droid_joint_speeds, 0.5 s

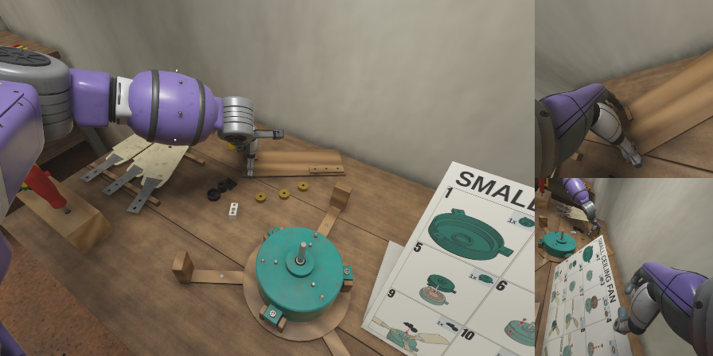R joints 100 75 -41 99 108 -89 -25, 463 -332 322, 0 0 -100, 61 79 0, 16, tips 17 25 106, 17 69 108, 6 44 74, -10 40 66. L joints 107 60 -104 95 41 -61 90, 568 353 19, 0 -1 -100, -83 -56 0, 64, tips 15 8 124, 15 -98 125, 6 -43 74, -10 -40 66. Torso joints 410. Base. Head 32 47. Camera 161 43 490, 58 36 -73, 53 -85 0

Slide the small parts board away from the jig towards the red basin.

[0.00, 0.00, 0.00, 0.00, 0.00, 0.00, 0.00, 0.83, 0.000, 0.000, 0.000, 0.000, 0.000, 0.000, 0.000, 0.000, 0.000, 0.000, 0.000, 0.000, 0.00, 0.00, 0.00, 0.00, 0.00, 0.00, 0.00, 0.58, 0.000, -0.012, 0.003, 0.000, 0.024, 0.003, 0.000, -0.001, -0.009, 0.000, -0.001, -0.009, 0.000, 0.000, 0.000, 0.000, 0.00, 0.00]
